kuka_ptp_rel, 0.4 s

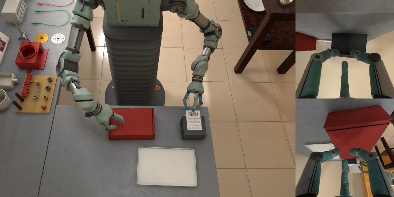R joints 54 20 -37 81 106 -113 -66, 582 -70 140, 6 52 -85, -81 53 27, 29, tips 0 -22 147, 19 11 146, -20 11 146. L joints -15 46 -6 122 23 -38 -15, 474 328 76, 89 -17 -42, -8 85 -52, 32, tips 0 24 146, 21 -12 147, -20 -12 147. Torso joints 488. Base. Camera 1035 40 1236, -47 3 -88, 1 100 4

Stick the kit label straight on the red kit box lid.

R: PTP_REL {A1 -0.03, A2 0.05, A3 -0.01, A4 0.14, A5 0.02, A6 -0.01, A7 0.08}
R: GRIP(29.7)
L: PTP_REL {A1 1.94, A2 -0.02, A3 -1.12, A4 -1.25, A5 0.48, A6 -0.12, A7 -0.19}
L: GRIP(32.8)
